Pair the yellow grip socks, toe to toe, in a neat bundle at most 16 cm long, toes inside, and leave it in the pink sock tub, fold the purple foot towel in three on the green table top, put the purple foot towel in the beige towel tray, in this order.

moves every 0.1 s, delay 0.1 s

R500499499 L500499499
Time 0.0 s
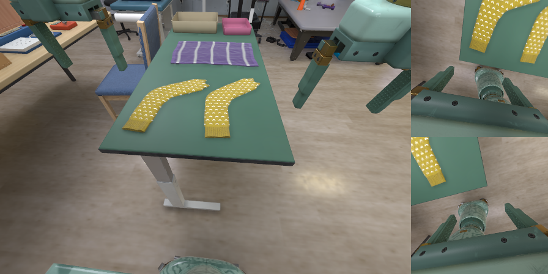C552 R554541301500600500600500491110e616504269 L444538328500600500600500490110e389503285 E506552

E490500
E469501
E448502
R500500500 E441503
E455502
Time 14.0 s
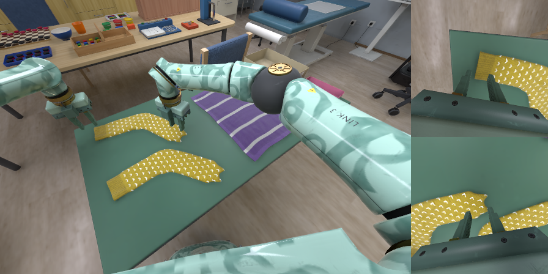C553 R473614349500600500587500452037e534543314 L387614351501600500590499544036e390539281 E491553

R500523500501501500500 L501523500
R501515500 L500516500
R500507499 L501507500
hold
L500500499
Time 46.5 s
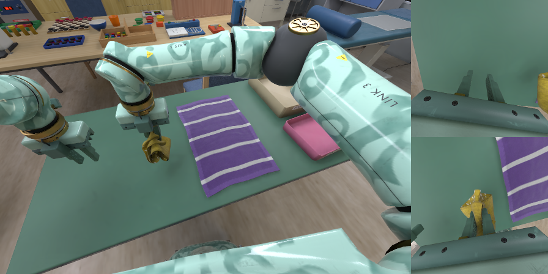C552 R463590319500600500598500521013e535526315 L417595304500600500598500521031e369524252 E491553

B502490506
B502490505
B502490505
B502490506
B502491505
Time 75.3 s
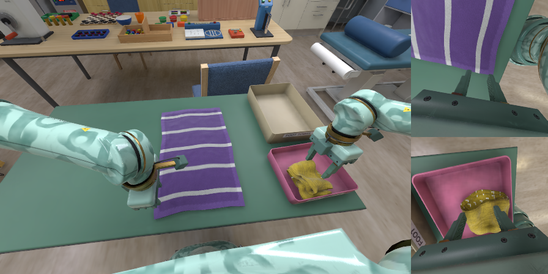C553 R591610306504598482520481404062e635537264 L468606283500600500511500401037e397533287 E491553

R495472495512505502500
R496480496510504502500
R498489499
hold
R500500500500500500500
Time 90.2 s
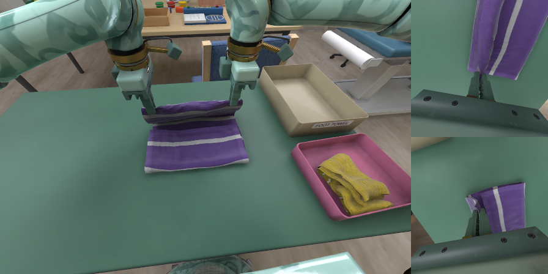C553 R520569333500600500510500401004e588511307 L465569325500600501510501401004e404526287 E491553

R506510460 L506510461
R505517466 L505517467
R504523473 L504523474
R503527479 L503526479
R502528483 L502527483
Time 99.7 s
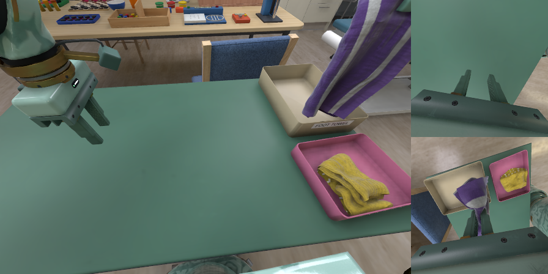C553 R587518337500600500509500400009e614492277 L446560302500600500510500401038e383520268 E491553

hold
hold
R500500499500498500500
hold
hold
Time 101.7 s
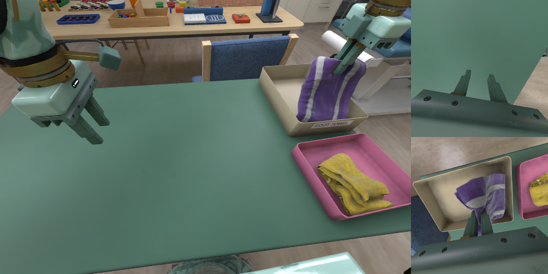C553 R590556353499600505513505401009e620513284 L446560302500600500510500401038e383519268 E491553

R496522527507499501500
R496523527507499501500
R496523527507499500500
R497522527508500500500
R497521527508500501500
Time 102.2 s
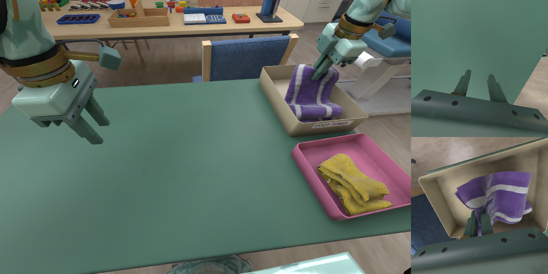C553 R588569367498599514513514402009e616519291 L446560302500600500510500401038e383519268 E491553

R497520526508499501500
R497519525509499501500
R497519523509500501500
R498518520508500501500
R498518517508500501500
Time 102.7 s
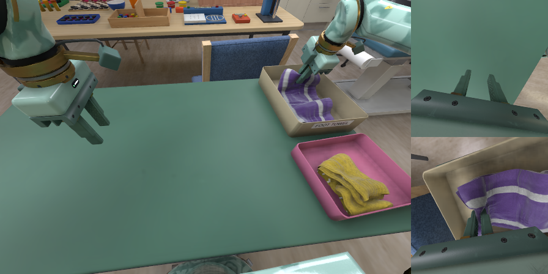C553 R586580380496596526513527404009e612526296 L446560302500600500510500401038e383519268 E491553

R499518509506500501500
R500516502504501500511
R501509501501501499500
R500502502498500499519
R499501503495500500500
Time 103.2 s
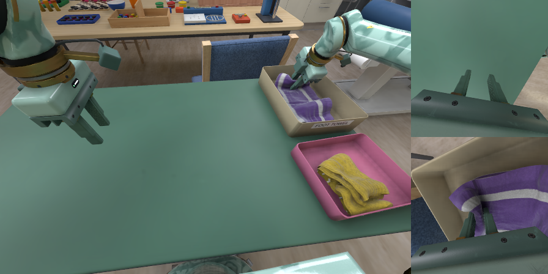C552 R586588383496595531512532406034e612531297 L446560302500600500510500401038e383520269 E491553

R499500503495500500513
R500497504496500499500
R499493504497500499504
R499482505498500500500
R499472505499500500507
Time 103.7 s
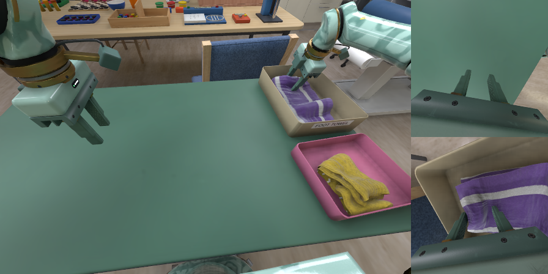C553 R586585386497597524512524404055e604528302 L446560302500600500510500401038e383519268 E491553

R499464506
R499460507501500500515
R499457508502500500500
R499456505503500500515
R501458491501500500500
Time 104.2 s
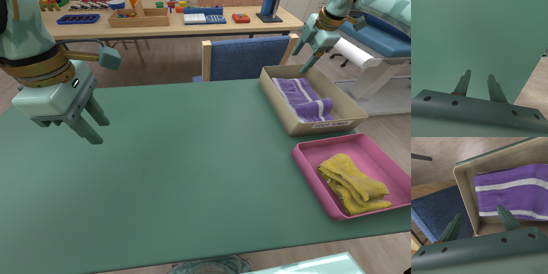C553 R585566389497597525512525404091e599521304 L446560302500600500510500401038e383519268 E491553

R503459475499500500511
R505462465497500500500
R505467462496500499507
R504475467
R503481474497500500500
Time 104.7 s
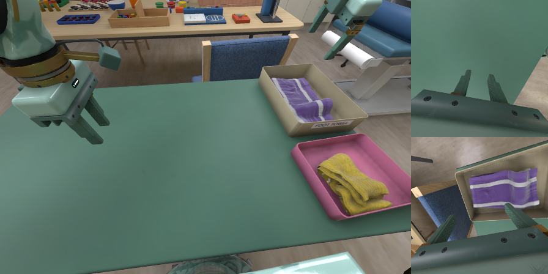C552 R587545374498597522512523403110e609509295 L446560302500600500510500401038e383520268 E491553

R502489485
hold
hold
hold
R503511493498500500494
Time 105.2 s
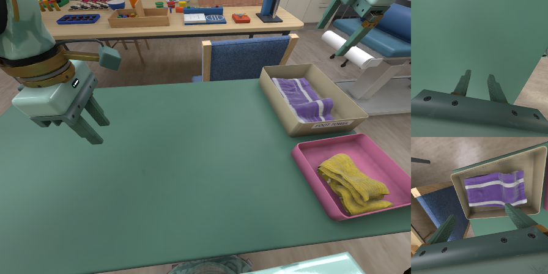C553 R587543371497598520512521403110e610508293 L446560302500600500510500401038e383519268 E491553

R507523486496500499484
R511532481494500499500
R511536479494500500491
R512539477493500500500
R512539477493500499491
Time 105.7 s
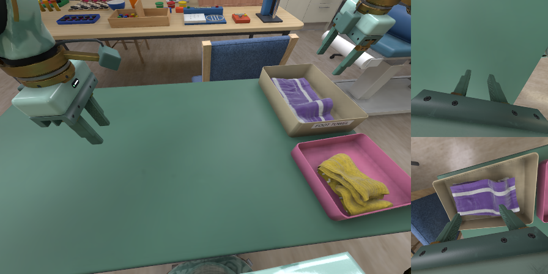C553 R592559361498599511512511401085e618515288 L446560302500600500510500401038e383520268 E491553

R512539477493499499500
R511538478493500499496
R508534483494500499500
R505530489
R503525494498500500500
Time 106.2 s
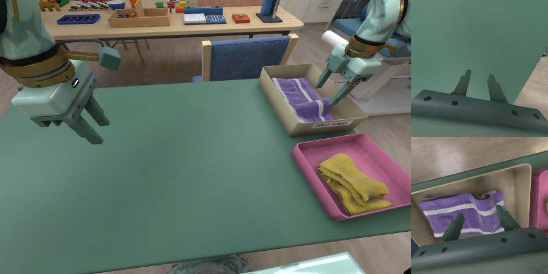C553 R597577352500600501513501401072e623522284 L446560302500600500510500401038e383520268 E491553

R502521497
R500518499
R500517500
R500517500
R500516499501500500506
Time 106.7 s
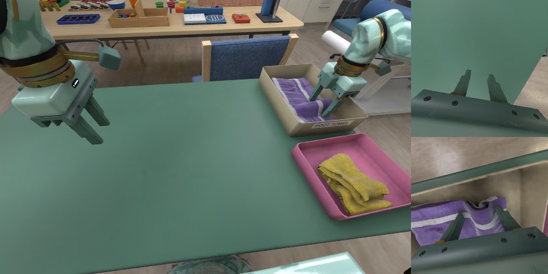C553 R598588351500600499512499401072e624526284 L446560302500600500510500401038e383520268 E491553

R500510498
R501506496500500500507
R501507496
R501506495499500500506
R502506494
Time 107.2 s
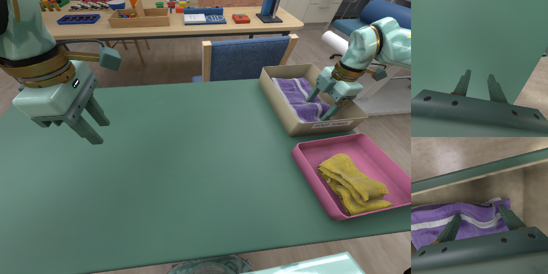C552 R598590351500600500512500401091e624528284 L446560302500600500510500401038e383520269 E491553

R502507495500500500506
R502506495
R502506495499500500507
R502507494
R502505495
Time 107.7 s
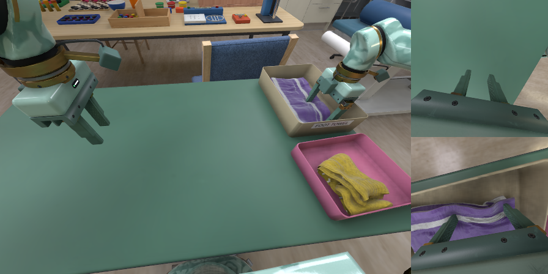C552 R598590349500600500513500401103e625528282 L446560302500600500510500401038e383520269 E491553

R502498496e502495496
R501488498
R500475501
R499464504
R499456506
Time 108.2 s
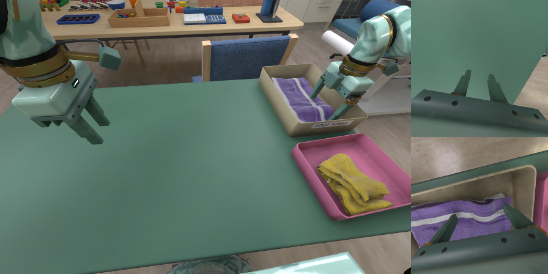C553 R598583348500600499512499401104e625525281 L446560302500600500510500401038e383520268 E491553

R498454508500500500503
R494453513
R489454517
R485455522
R483458523501500500504
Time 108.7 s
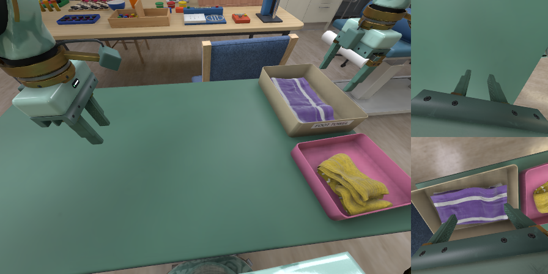C553 R594557357500600499512499401107e616512289 L446560302500600500510500401038e383520269 E491553

R485466520
R489474515
R494487508
hold
hold
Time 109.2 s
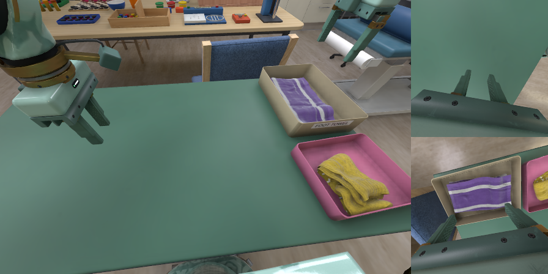C553 R589546364500600500512500401110e607506295 L446560302500600500510500401038e383520268 E491553

hold
R500499499
hold
hold
hold
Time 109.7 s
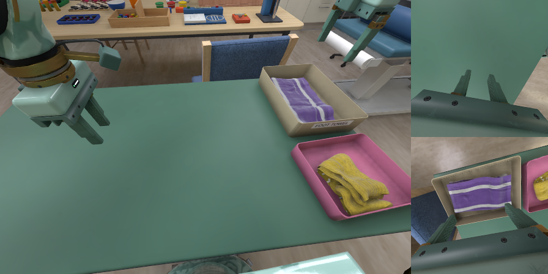C553 R589546364500600500512500401110e607506295 L446560302500600500510500401038e383520268 E491553

hold
hold
hold
hold
hold
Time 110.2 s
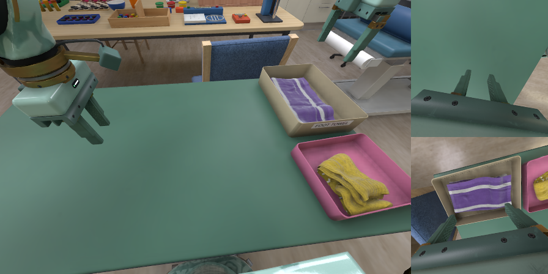C553 R589546364500600500512500401110e607506295 L446560302500600500510500401038e383520268 E491553

done
